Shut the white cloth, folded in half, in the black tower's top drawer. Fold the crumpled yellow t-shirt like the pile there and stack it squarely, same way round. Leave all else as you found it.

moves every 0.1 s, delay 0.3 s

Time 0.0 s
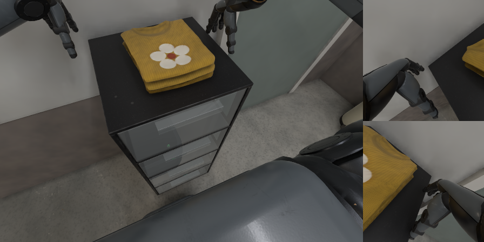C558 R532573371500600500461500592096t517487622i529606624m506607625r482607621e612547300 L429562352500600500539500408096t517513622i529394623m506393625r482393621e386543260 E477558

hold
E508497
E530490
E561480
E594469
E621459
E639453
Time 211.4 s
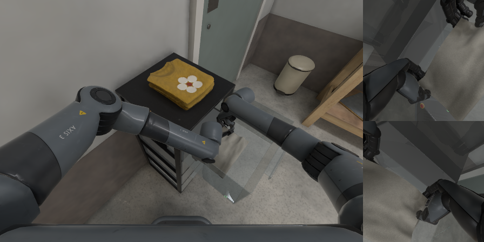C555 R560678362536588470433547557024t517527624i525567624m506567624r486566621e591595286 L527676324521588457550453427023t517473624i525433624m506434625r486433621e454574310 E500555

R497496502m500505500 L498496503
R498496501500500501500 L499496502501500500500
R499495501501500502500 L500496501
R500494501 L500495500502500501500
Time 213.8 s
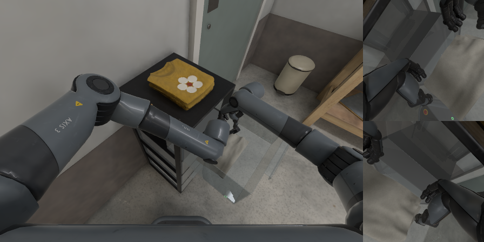C555 R560666362527593477429536560036t517522624i526574624m506574625r485574621e601593280 L529665324516593467551464422047t517485624i526422624m506422625r485422621e456566312 E500555

R513470490503501503500t500507498i500495499m500497499r500494499e523485484 L511471490505503501500e509484503
R512469491503502503500t500501500i500498500m500498500 L510470490505502502500e510483502
R512468491503503504500t500502499i500499500m500499500r500497500 L509469491505502502500e507482502
R511467492504504504500t501512496i499493498m500496499 L508468492505502502500
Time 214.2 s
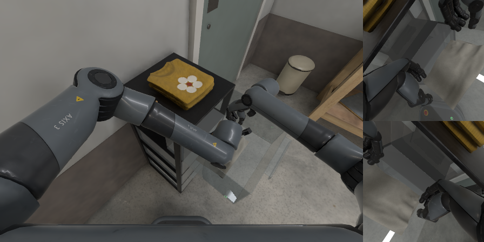C555 R566655358523595480428531562013t517533624i525562625m506562625r486561621e610588273 L534655320513595472549469418047t517485624i526422624m506422625r485422621e458561313 E500555

R510467492504504504500t500501500i500499500m500498500 L506468493506502502500
R509467492503504504500t500502500i500499500m500499500 L504467494506502502500
R509466492503504504500t501509497i500495499m500496499 L501467496505503502500
R509464492503505504500t500498501i500501501m500499500e506491491 L499466497504504502500e499478501
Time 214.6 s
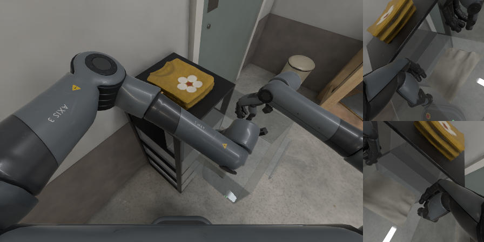C555 R571640355517597485429523567002t518540622i524558623m506559624r486558621e618581265 L538641317510597480547478415047t517485624i526422624m506422625r485422621e462553314 E500555

R508461493503506503500t501508498i500495499m500497499e511482485 L498464496504504502500e497476501
R508460492503506503500t499492503i500502501m500501501 L496462496504503502500e494478501
R508461492503506503500t499494502 L495464495504504502500e495481500
R508466492503506503500i500502501 L494467495504504502500e493480500
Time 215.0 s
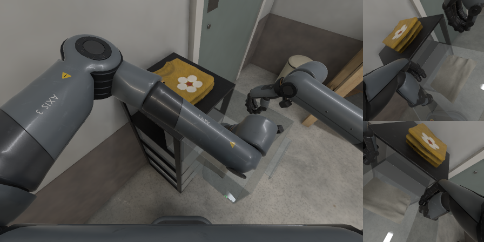C555 R574626352510599489433515573000t518542622i524557624m506557624r486558621e623575258 L538626315507599487543486411047t517485624i526422624m506422625r485422621e461544314 E500555

R509476492503506503500 L494473496503504502500
R510487491504506503500 L493480497503504502500
R511494489505504503500 L490485499502504501500
R511498486505502504500 L485489503501504501500
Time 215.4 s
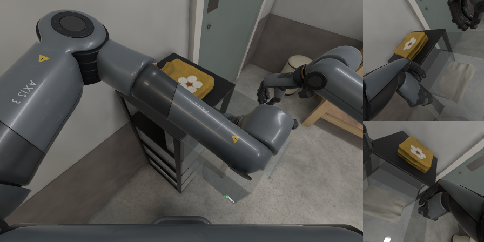C555 R578610348505600494440508580005t517536624i524558625m506557625r486558621e627567250 L536611314504600493538493408047t517485624i526422624m506422625r485422621e458536314 E500555

R511500484505501504500 L480491508501504501500
R510501483506501503500 L476492511501505500500
R510501481506502503500 L471493515501505500500
R511500479505502504500 L468494517501504501500e463489495
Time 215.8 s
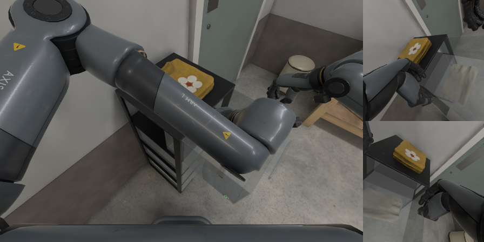C555 R583607343499600502444498583005t517536624i524558625m506557625r486558621e628567238 L530605314502600496532496405047t517485624i526422624m506422625r485422621e451532314 E500555

R511500478505501504500e491512464 L465495519501504501500
R511501477506501503500 L464494520501504500500
R510501476506502503500 L463495520500504500500
R510501476505502503500 L462496519500505500500
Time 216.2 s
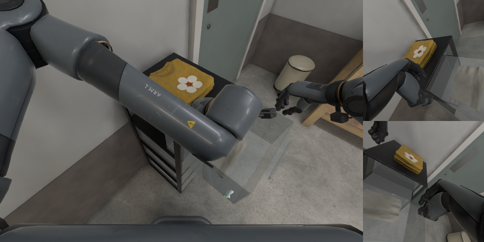C555 R587607335493599511447487584005t517536624i524558625m506557625r486558621e625573222 L517602321501600498526498403047t517485624i526422624m506422625r485422621e435528312 E500555

R510500476505502504500 L463495519501505500500
R510500477505501504500 L464494518501504501500
R510502477506500504500 L466494514501504501500
R510503478506500504500 L469494511501504500500
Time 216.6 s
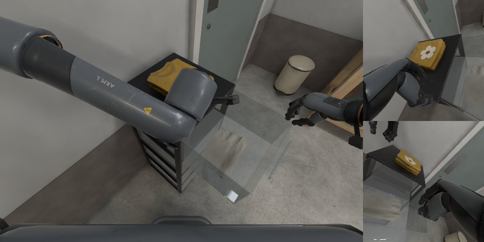C555 R592607325489597521450477583005t517536624i524558625m506557625r486558621e617579206 L501600330501600499519499402047t517485624i526422624m506421625r485422621e415527305 E500555

R508504483505500503500 L477496508500503500500
R505505488503499502500 L486498504500503500500e483510488
R504506491502499502500e492502491 L493498502500503500500e482537494
R504506492502499502500 L491498503e481557494
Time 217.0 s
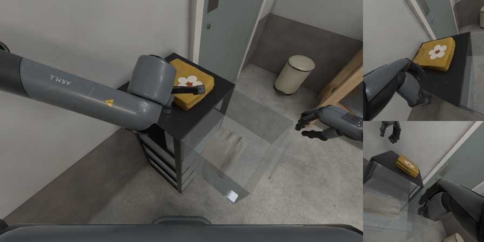C555 R596608316483594530453466581005t517536624i524558625m506557625r486558621e608583195 L487597336500600500513500401047t517485624i526422624m506421625r485422621e401526295 E500555

R504505492503499502500 L487498503500501500500e483555491
R504506490503499502500 L486498503e488550488
R506511486504498503500 L483497502500502500500e490554483
R508516482505498503500 L478497503500503500500e489557475
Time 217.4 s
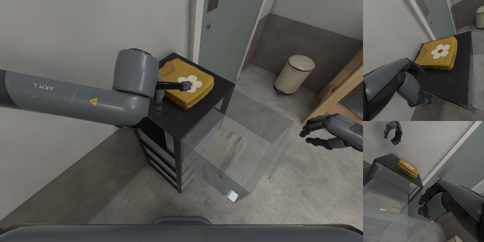C555 R597610312480592534452461579005t517536624i524558625m506557625r486558621e603585191 L482596337500600500509500400047t517485624i526422624m506421625r485422621e393545291 E500555

R508520481506498504500 L474497504500503500500e493551473
R505524481507497505500 L471495505501504500500e494542471
R504528482508497505500 L469495505501504500500e493528471
R501530487507496505500 L470495505500503500500e490509475
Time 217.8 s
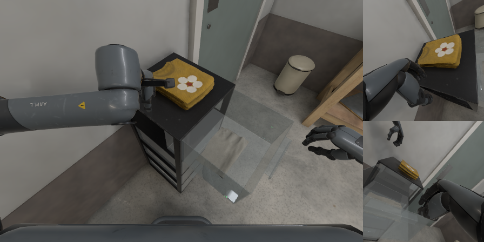C555 R600615305475588540452453574005t517536624i524558625m506557625r486558621e595589186 L473595338501600500505500400047t517485624i526422624m506421625r485422621e389568282 E500555

R498530492507496505500 L473494506
R497529496506497505500 L477495506
R497526498504497504500 L482496505
R497521499503498503500 L487496504
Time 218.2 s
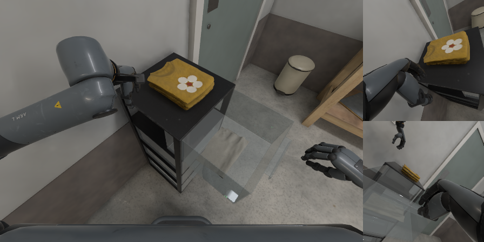C555 R600627299466581548453441566005t517536624i524558625m506557625r486558621e586596187 L460592340501600500500500400047t517485624i526422624m506422625r485422621e385574271 E500555

R497515500503499502500 L491497503
R498508500
R500502500 L499500500
hold
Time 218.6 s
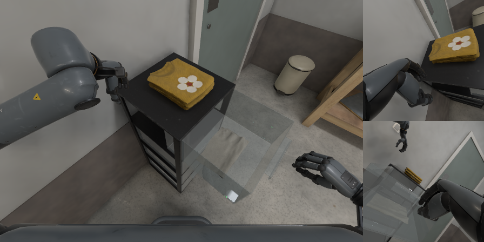C555 R599637298460575553455434559005t517536624i524558625m506557625r486558621e583601190 L453590342501600500500500400047t517485624i526422624m506421625r485422621e382572266 E500555

hold
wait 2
R501499499
hold
hold
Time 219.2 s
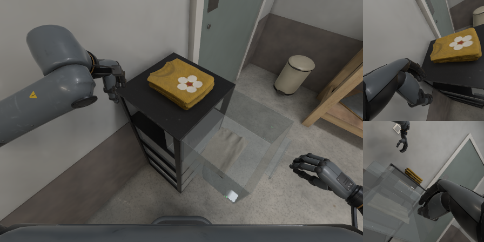C555 R598638299460574553455433559005t517536624i524558625m506557625r486558621e583601190 L452590342500600500500500400047t517485624i526422624m506421625r485422621e382572266 E500555

Rt500502500i500498500m500499500r500498500
R499501500t500506500i499494500m500495500r500494500
R498501501
R496501503t500505500i500495500m500495500r500495500
R496502503t501507498i500495498m500498499
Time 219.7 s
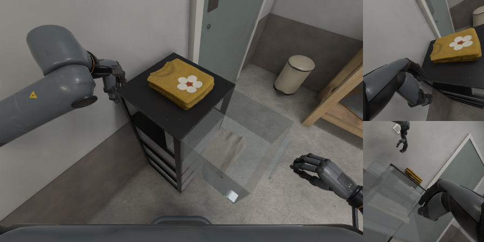C555 R599638298460574553455433559002t517538624i524556625m506556625r487556621e583601190 L452590342500600500500500400047t517485624i526422624m506421625r485422621e382572266 E500555

R496502503t502515494i499490496m500496498
R495501503t502514495i499492496
R495501504t502512496i499492497
R495501504t501503499i500497499m500499500
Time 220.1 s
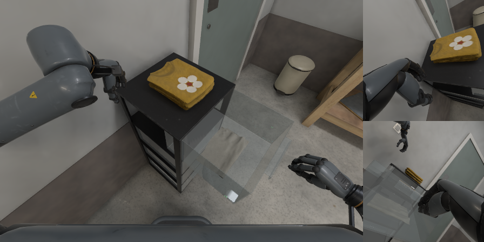C555 R597639299460574553455433559000t516542623i524552625m506552624r487552621e582602191 L452590342500600500500500400047t517485624i526422624m506421625r485422621e382572266 E500555

R496501503t501502499
R496501503i500497499
R496501503
R495500503
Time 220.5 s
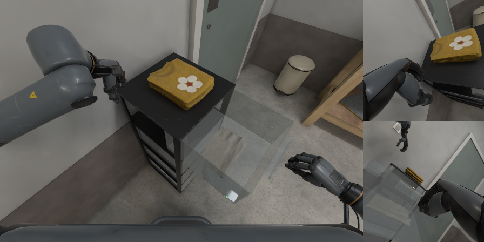C555 R595640301460574553455433559000t516542623i524553625m506552624r487552621e582602191 L452590342500600500500500400047t517485624i526422624m506421625r485422621e382572266 E500555

R495500504
R496500504
R496500503
R496500503
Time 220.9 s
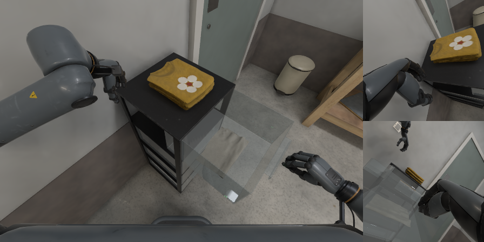C555 R593640303460574553455433559000t516542623i524553625m506552624r487552621e581603192 L452590342500600500500500400047t517485624i526422624m506421625r485422621e382572266 E500555

R495500503
R495500504e503498500
R495500504e504498501
R495500504i500498499e502500501
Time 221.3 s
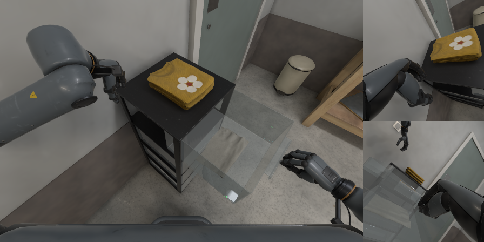C555 R591640304460574553455433559000t516542623i524552625m506551624r487552621e581603192 L452590342500600500500500400047t517485624i526422624m506421625r485422621e382572266 E500555

R495500504t500504499e500502502
R495500504
R495500504
R495500504
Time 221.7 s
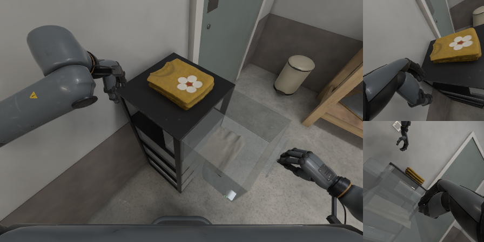C555 R589640306460574553455433559000t516542623i524552625m506551624r487552621e582603192 L452590342500600500500500400047t517485624i526422624m506421625r485422621e382572266 E500555

R495500504
R495500504
R495500504
R495500504
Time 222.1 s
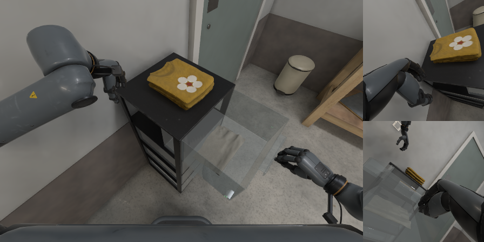C555 R587640307460574553455433559000t516542623i524553625m506551624r487552621e582603192 L452590342500600500500500400047t517485624i526422624m506421625r485422621e382572266 E500555

R494500504
R495500504
R495500504
R495500504
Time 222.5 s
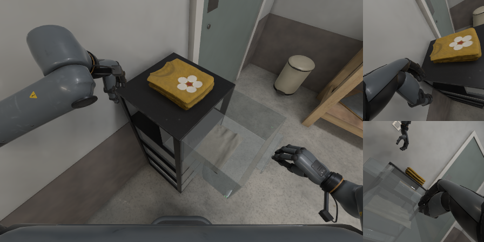C555 R585640309459574553455433559000t516542623i524553625m506551624r487552621e581604193 L452590342500600500500500400047t517485624i526422624m506421625r485422621e382572266 E500555

R495500504
R495500504
R495500504
R495500504
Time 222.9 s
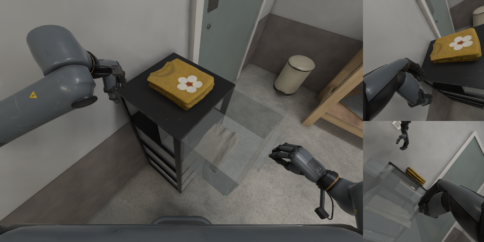C555 R583640310460574553455433559000t516542623i524553625m506551624r487552621e581604194 L452590342500600500500500400047t517485624i526422624m506421625r485422621e382572266 E500555

R495500504
R495500504
R495500504
R495500504
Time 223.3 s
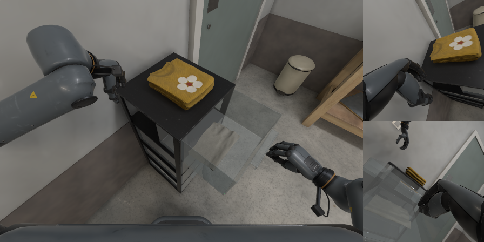C555 R581640312460574553455433559000t516542623i524553625m506551624r487552621e581605194 L452590342500600500500500400047t517485624i526422624m506421625r485422621e382572266 E500555

R495500504
R495500504
R495500504
R495500504
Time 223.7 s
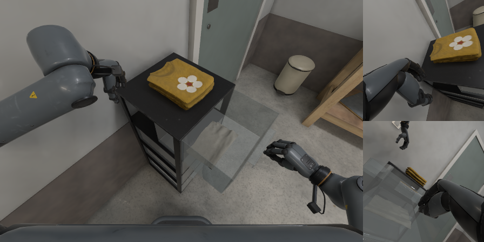C555 R580640314460574553455433559000t516542623i524553625m506551624r487552621e581605195 L452590342500600500500500400047t517485624i526422624m506421625r485422621e382572266 E500555

R495500504
R495500504
R495500504
R495500504
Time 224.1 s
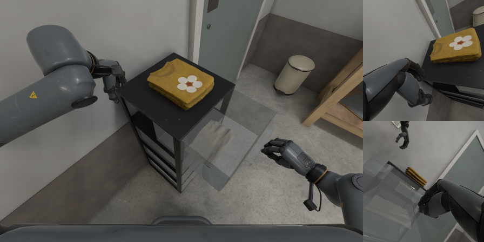C555 R578640315460574553455433559000t516542623i524553625m506551624r487552621e581606196 L452590342500600500500500400047t517485624i526422624m506421625r485422621e382572266 E500555

R495500504
R495500503
R495500503
R495500504
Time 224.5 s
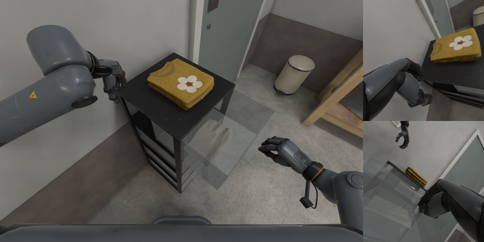C555 R576640317460574553455433559000t516542623i524553625m506551624r487552621e581606196 L452590342500600500500500400047t517485624i526422624m506421625r485422621e382572266 E500555

R495500504
R495500504
R495500504
R495500504
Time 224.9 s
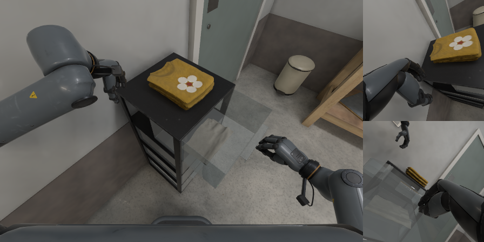C555 R574640318460574553455433559000t516542623i524553625m506551624r487552621e581607197 L452590342500600500500500400047t517485624i526422624m506421625r485422621e382572266 E500555

R495500504
R495500504
R495500504
R495500504
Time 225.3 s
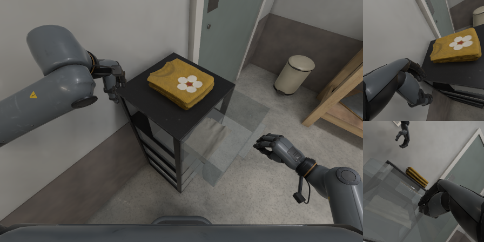C555 R572640320460574553455433559000t516542623i524553625m506551624r487552621e581607198 L452590342500600500500500400047t517485624i526422624m506421625r485422621e382572266 E500555

R495500504
R495500504
R495500504
R495500504
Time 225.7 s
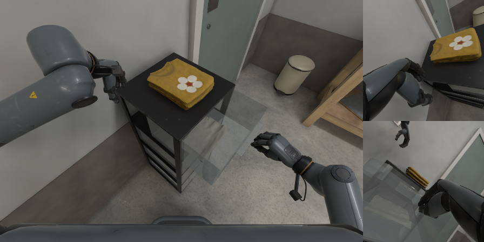C555 R570640322460574553455433559000t516542623i524553625m506551624r487552621e581608199 L452590342500600500500500400047t517485624i526422624m506421625r485422621e382572266 E500555

R495500504
R495500504
R495500504
R495500504
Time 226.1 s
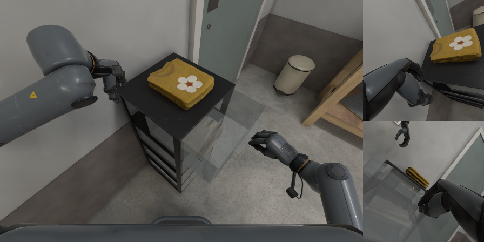C555 R568640323460574553455433559000t516542623i524553625m506551624r487552621e581609200 L452590342500600500500500400047t517485624i526422624m506421625r485422621e382572266 E500555

R495500504
R495500504
R495500504
R495500504
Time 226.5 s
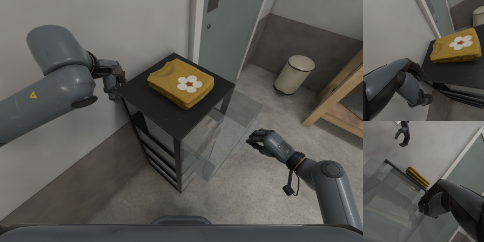C555 R566640325460574553455433559000t516542623i524553625m506551624r487552621e581609201 L452590342500600500500500400047t517485624i526422624m506421625r485422621e382572266 E500555

R495500504
R495500504
R495500504
R495500504
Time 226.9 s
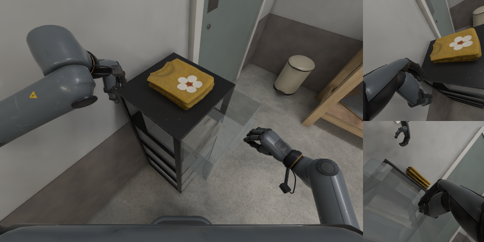C555 R564640327460574553455433559000t516542623i524553625m506551624r487552621e581610202 L452590342500600500500500400047t517485624i526422624m506421625r485422621e382572266 E500555

R495500503
R495500503
R495500504
R495500504
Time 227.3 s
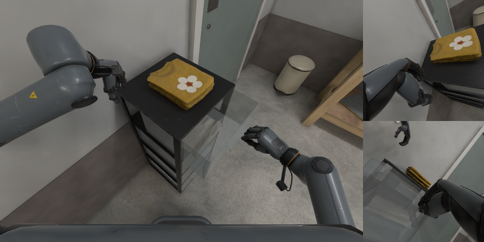C555 R562640328460574553454433559000t516542623i524553625m506551624r487552621e581610203 L452590342500600500500500400047t517485624i526422624m506421625r485422621e382572266 E500555

R495500504
R495500504t501504499
R495500504
R495500504
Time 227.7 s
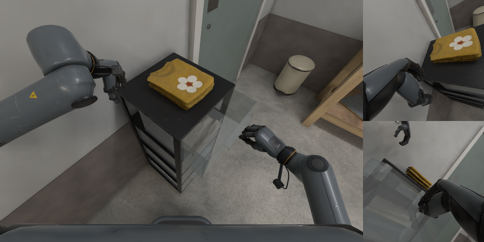C555 R560640330460574553455433559000t516542623i524553625m506551624r487552621e581611204 L452590342500600500500500400047t517485624i526422624m506421625r485422621e382572266 E500555

R495500504
R495500504
R495500504
R495500504
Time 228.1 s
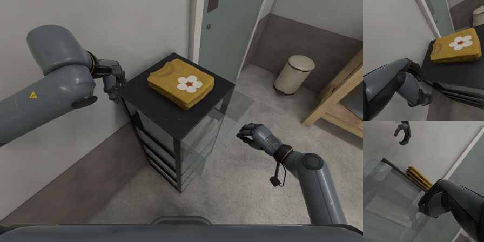C555 R558640331460574553455433559000t516542624i524553625m506551624r487552621e581612206 L452590342500600500500500400047t517485624i526422624m506421625r485422621e382572266 E500555

R495500504
R495500504
R496500504
R495500504
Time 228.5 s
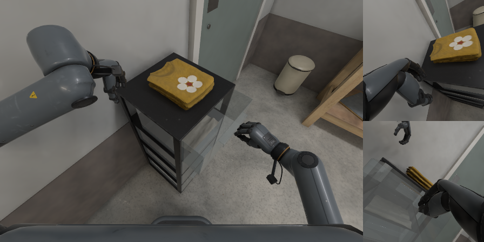C555 R556640333460574553454433559000t516542624i524553625m506551624r487552621e581612207 L452590342500600500500500400047t517485624i526422624m506421625r485422621e382572266 E500555

R495500504
R495500504
R496500504
R495500504
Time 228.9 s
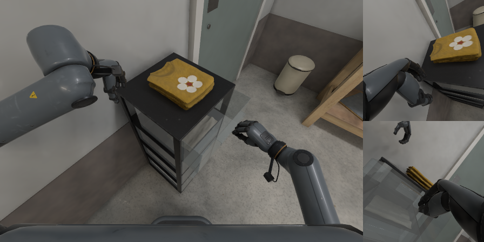C555 R554640334460574553454433559000t516542624i524553625m506551624r487552621e581613208 L452590342500600500500500400047t517485624i526422624m506421625r485422621e382572266 E500555

R495501504
R495501504
R495500504
R495500504
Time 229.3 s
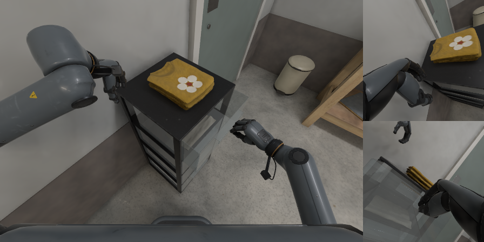C555 R553640336460574553454433559000t516542624i524553625m506551624r487552621e580614210 L452590342500600500500500400047t517485624i526422624m506421625r485422621e382572266 E500555

R495500504
R495500504
R495500504
R495500504
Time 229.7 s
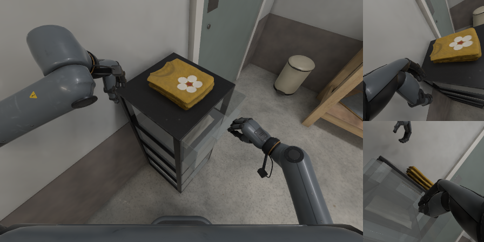C555 R551640338460574553454433559000t516542624i524553625m506551624r487552621e580615211 L452590342500600500500500400047t517485624i526422624m506421625r485422621e382572266 E500555

R496500504
R496500504
R495500504
R495500504
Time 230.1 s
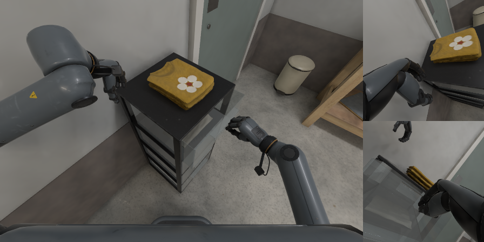C555 R549640339460575553454433559000t516542624i524553625m506551624r487552621e579615213 L452590342500600500500500400047t517485624i526422624m506421625r485422621e382572266 E500555

R495500504
R495500504
R495500504
R495500504
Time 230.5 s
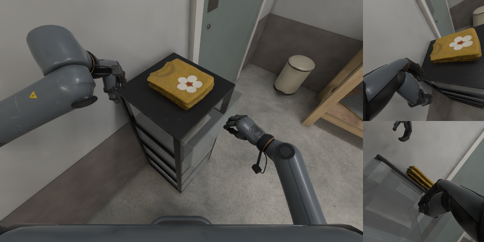C555 R547640341460575553454433559000t516542624i524553625m506551624r487552621e579616214 L452590342500600500500500400047t517485624i526422624m506421625r485422621e382572266 E500555

R495500504
R496500503
hold
hold
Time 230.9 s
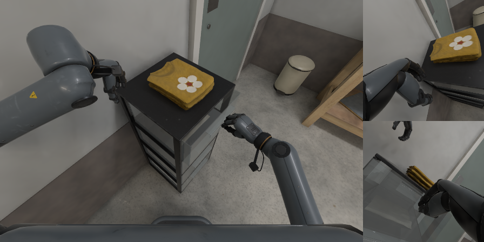C555 R545640343460574553454433559000t516542624i524553625m506551624r487552621e578617216 L452590342500600500500500400047t517485624i526422624m506421625r485422621e382572266 E500555

Rt500503499
hold
R499501501
hold
R498500502
R498500503
R497500503
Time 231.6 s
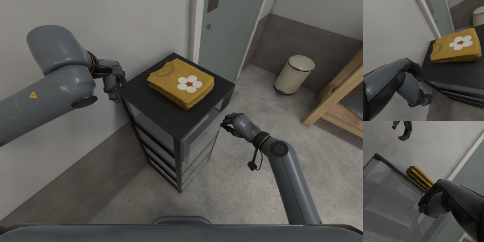C555 R544640343460574553454433559000t516542623i524553625m506551624r487552621e578617216 L452590342500600500500500400047t517485624i526422624m506421625r485422621e382572266 E500555

R497500502
R497500502
R497500503
R497500503
